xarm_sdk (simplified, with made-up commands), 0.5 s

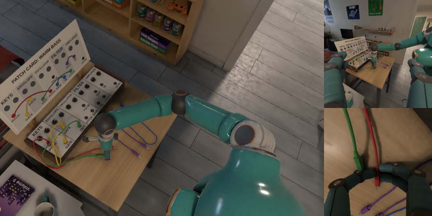R 477 -179 -1, 1 0 -100, 51 -86 0, 7, tips 0 -13 129, 12 10 130, -12 11 130. L 326 207 350, 28 -96 -7, -96 -28 -2, 126, tips 0 75 145, 12 -74 147, -12 -74 147. Base. Camera 286 175 1071, 3 -51 -86, -93 -33 15
right.set_servo_cartesian([477.5, -179.4, -0.8, 180.0, -0.4, 30.8])
right.set_gripper_position(45)
right.move_thumb(0.0, -13.4, 129.3)
right.move_index(11.5, 9.7, 130.4)
right.move_middle(-11.5, 11.0, 130.4)
left.set_servo_cartesian([326.1, 207.3, 349.6, -164.0, -85.9, -89.6])
left.set_gripper_position(850)
left.move_thumb(0.0, 75.2, 145.4)
left.move_index(11.5, -74.1, 146.5)
left.move_middle(-11.5, -74.1, 146.5)
base.move(0.0, 0.0, 0.0)

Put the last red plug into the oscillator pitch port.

right.set_servo_cartesian([477.4, -179.5, -1.7, 179.9, -0.3, 30.8])
right.set_gripper_position(33)
right.move_thumb(0.0, -14.8, 129.2)
right.move_index(11.5, 0.7, 130.4)
right.move_middle(-11.5, 12.0, 131.3)
left.set_servo_cartesian([326.3, 207.2, 349.8, -164.0, -85.9, -89.5])
base.move(-0.1, -0.1, 0.0)
